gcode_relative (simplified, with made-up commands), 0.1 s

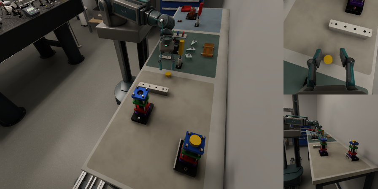R 392 478 71, 62 21 -76, 32 -95 0, 49. Camera 1010 624 572, -59 -30 -75, -37 93 -8

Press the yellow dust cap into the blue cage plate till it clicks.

G91 G1 X-2.1 Y1.0 Z-0.9 A0.1 B-0.2 C0.0 S49.3
